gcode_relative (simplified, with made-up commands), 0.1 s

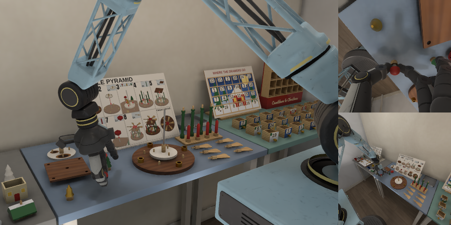R 618 274 49, -4 -21 -98, 88 -48 6, 11, tips 0 -19 175, 30 110 169, 0 15 177, -30 111 168. Camera -199 604 534, 78 -54 -30, -56 -83 3

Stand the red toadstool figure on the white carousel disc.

G91 G1 X6.9 Y-16.6 Z16.3 A0.1 B-0.1 C0.5 S0.0
M100 (index) 0.0 -1.0 0.6
